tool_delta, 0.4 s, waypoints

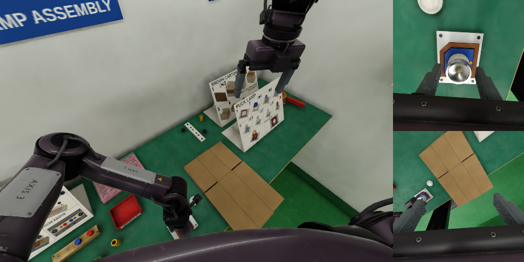R 169 253 346, 0 100 0, 99 0 16, 110. L -60 719 96, 0 100 0, 60 0 -80, 54. Base. Camera 781, 0 78 63, 100 0 0

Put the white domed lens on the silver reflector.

R500500500 L518490476 B500500500
